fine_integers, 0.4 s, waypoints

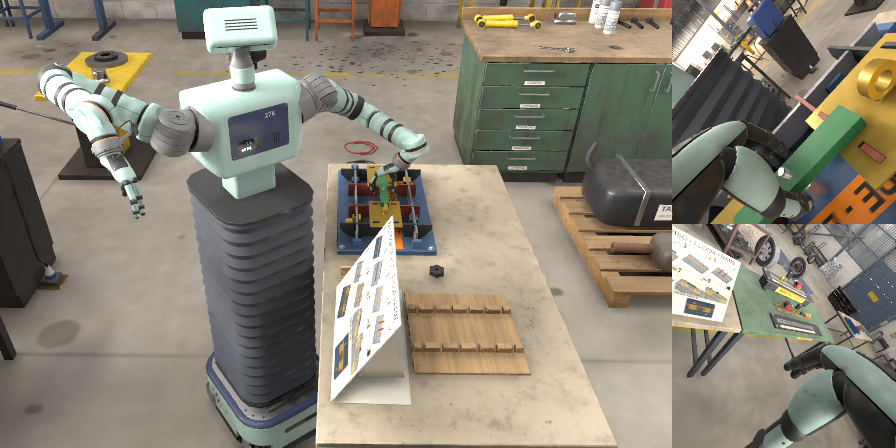R 256 -429 435, 0 0 -100, 100 0 0, 81, tips 13 -10 103, 18 89 104, 3 90 105. L 89 453 79, 1 0 -100, 60 80 1, 43, tips 13 -12 105, 18 -67 106, 3 -67 106. Base. Camera 1434 -708 1151, -67 48 -57, 58 82 0
25623,-42923,43544,-22208,-22212,-9,8060,1272,-1037,10330,1783,8906,10425,339,8967,10526,8908,45290,7897,9895,29773,80,4268,1320,-1186,10489,1817,-6714,10576,313,-6714,10560,0,0,0

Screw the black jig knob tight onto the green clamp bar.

25634,-42857,43565,-22203,-22208,-3,8060,1270,-1024,10334,1785,8896,10429,337,8961,10529,11536,45784,12243,9758,29828,93,5954,1220,-286,10489,1817,-7514,10576,313,-7514,10560,9,18,1
